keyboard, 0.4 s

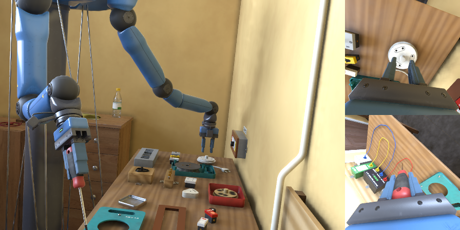R -204 268 818, 33 82 -47, -59 57 58, 33. L 221 422 1834, 0 100 0, 100 0 2, 34. Base. Camera 489, 1 14 99, 100 -9 0

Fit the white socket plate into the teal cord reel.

R> x33 L> f29
